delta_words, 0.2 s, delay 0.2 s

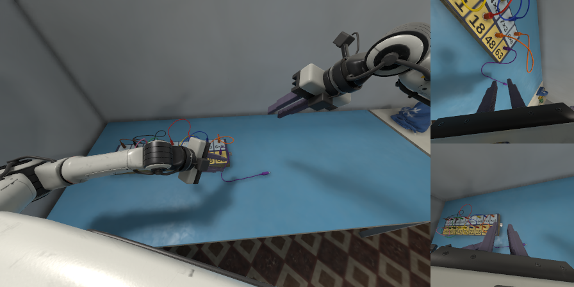R 199 277 388, -34 80 50, 92 40 -2, 30. L 23 451 302, 60 70 38, 30 -64 70, 29. Base. Head 14 48. Camera 588, 0 74 67, 100 0 0

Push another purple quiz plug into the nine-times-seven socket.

R right 53 up 15 away 32 tipnear 2 ccw 5 tipleft 5 L right 108 down 33 away 13 tipnear 22 ccw 13 tipright 16 B500500500
